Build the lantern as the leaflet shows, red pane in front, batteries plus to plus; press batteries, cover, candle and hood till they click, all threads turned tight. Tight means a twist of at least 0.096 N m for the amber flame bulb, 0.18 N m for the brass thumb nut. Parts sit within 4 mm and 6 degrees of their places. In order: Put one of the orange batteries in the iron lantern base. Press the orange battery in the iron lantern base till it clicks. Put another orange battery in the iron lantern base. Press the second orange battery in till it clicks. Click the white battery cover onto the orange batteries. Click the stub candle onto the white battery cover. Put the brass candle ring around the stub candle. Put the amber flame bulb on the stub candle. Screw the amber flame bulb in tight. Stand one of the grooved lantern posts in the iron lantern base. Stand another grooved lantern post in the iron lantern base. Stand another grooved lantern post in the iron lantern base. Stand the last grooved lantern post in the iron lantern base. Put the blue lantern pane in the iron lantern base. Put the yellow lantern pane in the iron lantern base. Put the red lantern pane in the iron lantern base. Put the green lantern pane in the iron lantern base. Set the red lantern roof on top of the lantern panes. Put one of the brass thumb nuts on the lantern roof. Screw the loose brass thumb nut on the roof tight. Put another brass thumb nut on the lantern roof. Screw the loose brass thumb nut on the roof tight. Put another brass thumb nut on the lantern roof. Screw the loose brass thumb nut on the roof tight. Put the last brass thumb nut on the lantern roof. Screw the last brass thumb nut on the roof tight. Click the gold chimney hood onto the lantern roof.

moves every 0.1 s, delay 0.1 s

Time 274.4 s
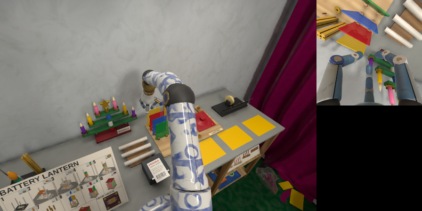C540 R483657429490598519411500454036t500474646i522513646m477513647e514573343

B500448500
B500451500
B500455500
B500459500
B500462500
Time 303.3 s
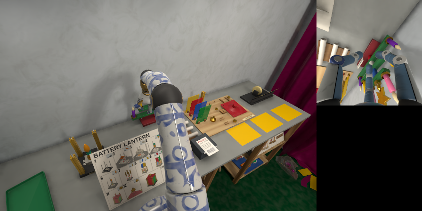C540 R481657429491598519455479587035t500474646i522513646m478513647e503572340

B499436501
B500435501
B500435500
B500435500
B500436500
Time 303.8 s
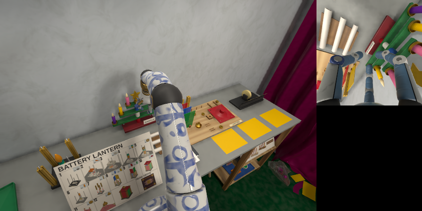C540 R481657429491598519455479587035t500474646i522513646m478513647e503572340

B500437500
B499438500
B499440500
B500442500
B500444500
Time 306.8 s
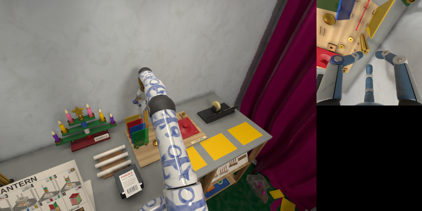C540 R477659440491598518455479587035t500474646i522513646m478513647e503589350

hold
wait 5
R498501501
hold
hold
hold
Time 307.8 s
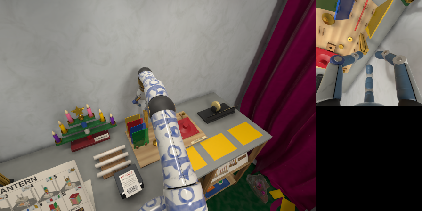C540 R477659440491598519455479587035t500474646i522513646m478513647e503589350

R501513499
R502525498501500500500
R502528498
R501524499
R500518499
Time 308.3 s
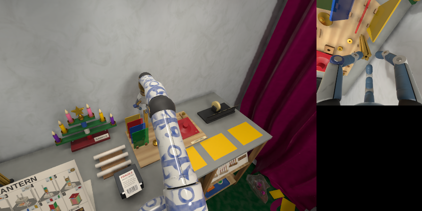C540 R477667440491598519455479587035t500474646i522513646m478513647e503590350

R500510500
R500504500
hold
Rt500502500i498499500m503498500
Rt500504500i496498500m505497500
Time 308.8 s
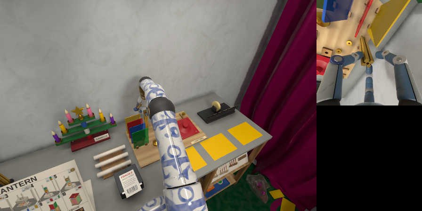C540 R477672440491598520455478587035t500474646i522513646m478513647e503592351

Rt500504500
Rt500504500i496498500m505497500
Rt500504500i496498500m505497500
Rt500502500i496498500
Rt500502499i497499499m504498498
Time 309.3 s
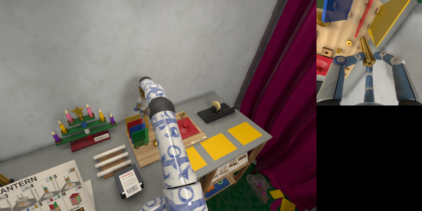C540 R477672440491598520455478587024t500479647i518510647m483510648e503592351

Rt500505497i493496496m508496495
Rt500508496i489494494m511494493
Rm511494494
hold
hold
R500495500t500505498i493497497m507497497
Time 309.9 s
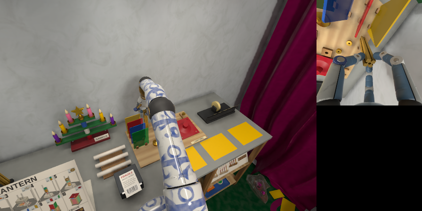C540 R477672439491598519455478587022t500480646i517509646m484509646e503592351

R501487499
R503473494500501501500
R505460489500502500500m507496497
R509453483500504500500i491496496m508496496
R511453477500505500500t500506498i490495496m509495496
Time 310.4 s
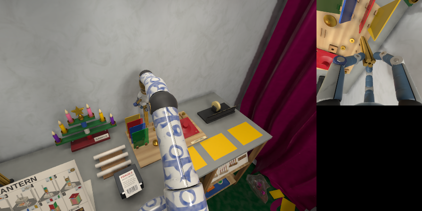C540 R479658436491598520457478588023t500480646i518510646m484509646e504583348

R513453475499505500500t500507497i489494495m511494495
R512453474499505500500
R511454474499506499500i490495495m511495495
R508455473499507499500
R497460470499511500500
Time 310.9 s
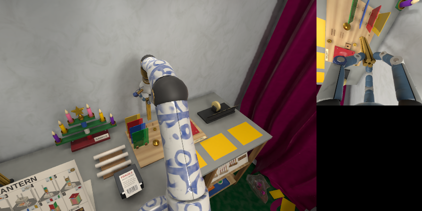C540 R485633423493597521467477591022t500480646i517509646m484509646e508561333

R486467467498515500500
R476477468498518499500
R469487471499519499500
R465494474499519500500
R464497475499519500500
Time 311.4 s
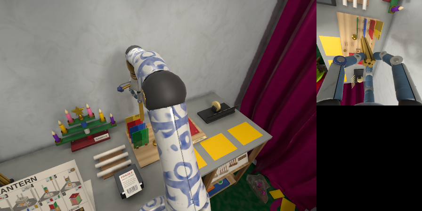C540 R473619406499598521498479598022t500480646i517509646m484509646e502549317

R463498475499519500500
R463498475499519500500
R464498475499518500500
R465498475499518500500
R464497475499519500500
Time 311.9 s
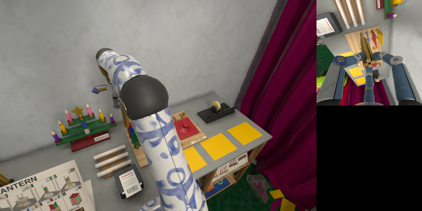C540 R455618393506598519528480594022t500480646i517509646m484509646e494549312

R463497475499519500500
R463498476500519500500
R464498476500519501500
R464498475500519501500
R464498475499518500500
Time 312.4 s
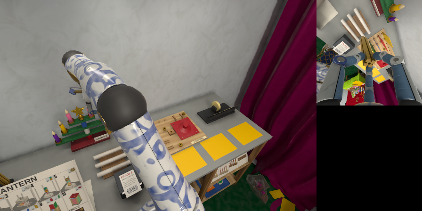C540 R436616380511598515560481578022t500480646i517509646m484509646e483552309

R463498476499518500500
R464498476499519500500
R464498475500519500500
R466498476500518500500
R473499481499514501500
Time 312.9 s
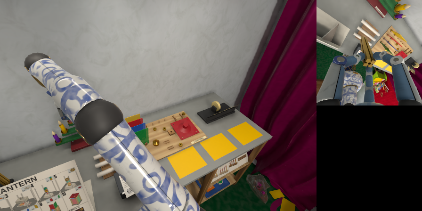C540 R415614365516598509584482551022t500480646i517509646m484508646e467563308

R483500488499509501500
R492500494500505500500i488497495
hold
Rm511497495
Rm512497495
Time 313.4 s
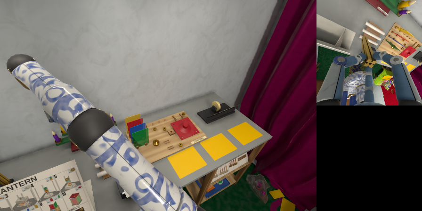C540 R410614361517598507589482543020t500482645i517509646m484508646e464568308

Rt500504499
hold
Ri488497495 B500501500
B500505500
B500510500
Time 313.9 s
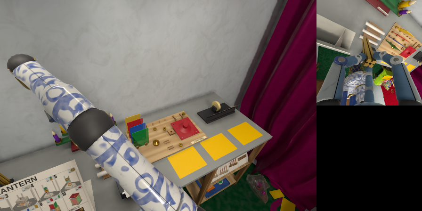C540 R410614361516598507589482543020t500482645i517509646m484508646e464568308

Ri487497495 B500515500
B500520500
R500501500 B501526500
Rm513497494 B501531500
B501535500
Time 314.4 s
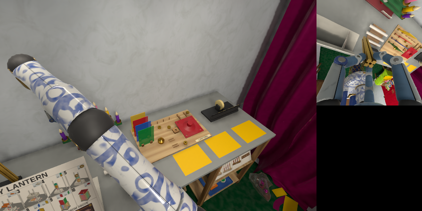C540 R410614361516598507589482543020t500483645i517509646m484508646e465568309

B500538500
Rm512498495 B500542499
Ri487497495 B501545499
Rt500503499 B501548500
B501550500
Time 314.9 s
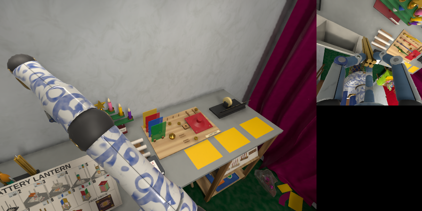C540 R410614361516598507589482543020t500483645i517509646m484509646e466568310

Ri487497494m513497494 B501552500
B501552500
B501552500
Ri487498495 B501552500
B501552499
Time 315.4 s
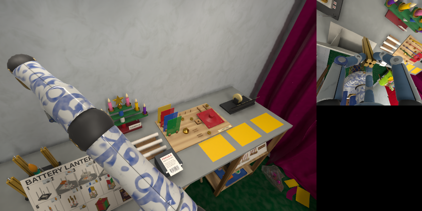C540 R410614361516598507589482543020t500483645i517509646m484509646e466568310

Rt500502499m513498495 B501550499
B501548500
B500545500
B500542500
Rm513498494 B501539500
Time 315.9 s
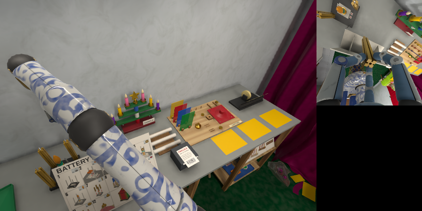C540 R410614361517598507589482543020t500483645i517510646m484509647e466568310

B501535500
B500530500
B500526500
B501521500
B501515500
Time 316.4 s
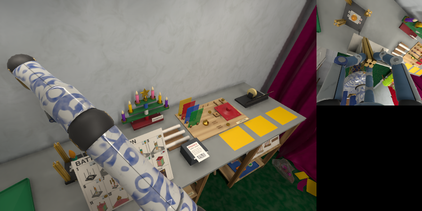C540 R410614362516598507589482543020t500483645i517510646m484509646e465568309

Ri487498494 B500510500
Rt500501499
hold
hold
hold
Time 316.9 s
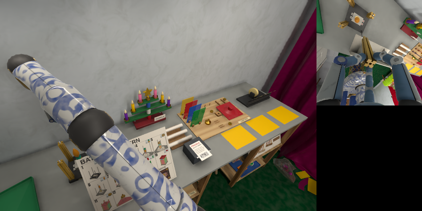C540 R410614361516598507589482543021t500482645i517510646m484509646e463568308

hold
R501515496499501500500
R501527493499501501500
R501520493499501501500i487498495
hold
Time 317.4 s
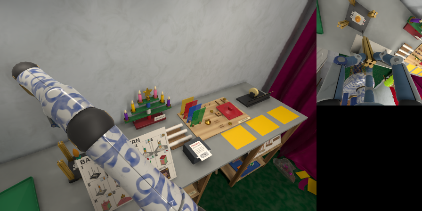C540 R410621360516599506589483542021t500482645i517510646m484509646e464566307

R500501500
hold
hold
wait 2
R500502499
R500503499
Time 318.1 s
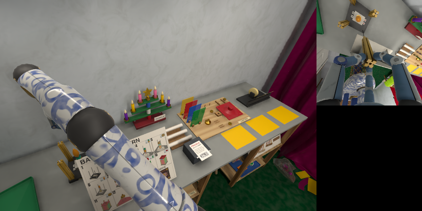C540 R410621359516599506589483542021t500482645i517510646m484509646e465565306

R500504498501500500500
R500505498t500501500
R500505498
R500504500
hold
